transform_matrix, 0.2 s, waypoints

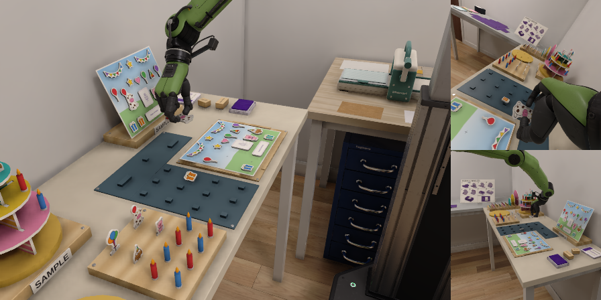R 190 -667 114, 0 15 -99, 100 -3 0, 13, tips 17 27 107, 18 65 109, 7 45 65, -10 42 58. Base. Camera 917 -229 522, -79 -35 -51, -40 92 -1
matrix: 0.027 1.000 0.003 0.190 0.988 -0.027 0.151 -0.667 0.151 -0.001 -0.988 0.114; gripper: 0.013; thumb: 0.017 0.027 0.107; index: 0.018 0.065 0.109; middle: 0.007 0.045 0.065; ring: -0.010 0.042 0.058
base: 0.000 0.000 0.000

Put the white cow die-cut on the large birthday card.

matrix: 0.046 0.999 0.014 0.174 0.989 -0.047 0.141 -0.630 0.141 0.008 -0.990 0.074; gripper: 0.000; thumb: 0.017 0.030 0.105; index: 0.019 0.060 0.106; ring: -0.010 0.041 0.058
base: 0.000 0.000 -0.001
